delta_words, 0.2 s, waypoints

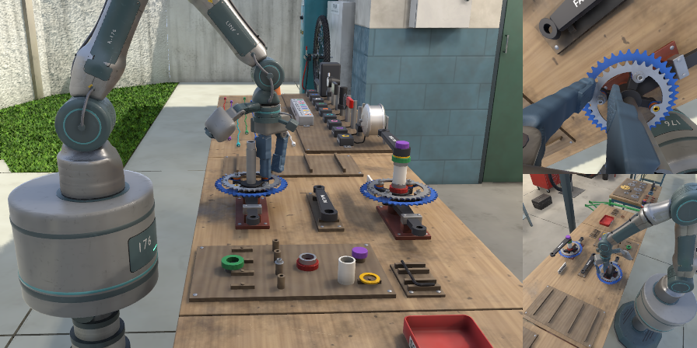R 15 433 1321, 0 100 0, -74 0 -68, 24. Base. Camera 513, 0 32 95, 100 0 0

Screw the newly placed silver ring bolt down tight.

R left 8 down 1 away 17 tipaway 0 B500500500
